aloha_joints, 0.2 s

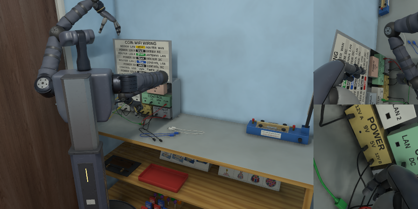R joints 83 39 -116 112 37 -93 95, 487 -247 837, -13 -40 -91, 95 -31 0, 15, tips 15 25 124, 15 68 126, 7 43 74, -10 40 66, -22 39 60. L joints 143 -3 -85 42 -46 96 156, 423 -93 1450, 15 16 -97, -13 98 15, 96, tips 15 12 123, 21 -106 124, 4 -106 125, -13 -107 122, -28 -104 102. Torso joints 702. Base. Camera -1350 -373 1599, 94 -1 -35, -2 -100 -3
[2.492, -0.058, -1.488, 0.739, -0.811, 1.679, 2.727, 1.00, 0.015, 0.012, 0.123, 0.021, -0.106, 0.124, 0.004, -0.106, 0.125, -0.013, -0.107, 0.122, -0.028, -0.104, 0.102, 1.441, 0.681, -2.019, 1.959, 0.654, -1.623, 1.661, 0.16, 0.015, 0.025, 0.124, 0.015, 0.068, 0.126, 0.007, 0.043, 0.074, -0.010, 0.040, 0.066, -0.022, 0.039, 0.060, 0.702, 0.000, 0.000, 0.000]

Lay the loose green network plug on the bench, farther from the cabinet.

[2.491, -0.058, -1.488, 0.739, -0.811, 1.679, 2.726, 1.00, 0.015, 0.012, 0.123, 0.021, -0.106, 0.124, 0.004, -0.106, 0.125, -0.013, -0.107, 0.122, -0.028, -0.104, 0.102, 1.424, 0.678, -2.025, 1.946, 0.639, -1.613, 1.667, 0.16, 0.015, 0.025, 0.124, 0.016, 0.069, 0.126, 0.007, 0.043, 0.074, -0.010, 0.041, 0.066, -0.021, 0.039, 0.060, 0.702, 0.000, 0.000, 0.000]
